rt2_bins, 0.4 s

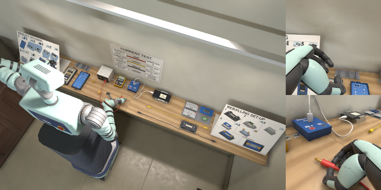R 395 -176 -5, 54 23 -81, 40 -92 0, 3, tips 15 27 90, 15 49 91, 5 37 62. L 340 324 263, 39 -57 -72, -86 -51 -6, 14, tips 14 -21 91, 14 -58 92, 5 -36 62. Base. Camera -303 -631 1592, 44 17 -88, 37 -93 1

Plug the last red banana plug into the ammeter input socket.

0 128 126 136 128 128 128 255 128 130 127 128 126 127 128 128 124 128 128 128 128 128 128 211 128 128 128 128 128 128 128 128 128 128 128 128
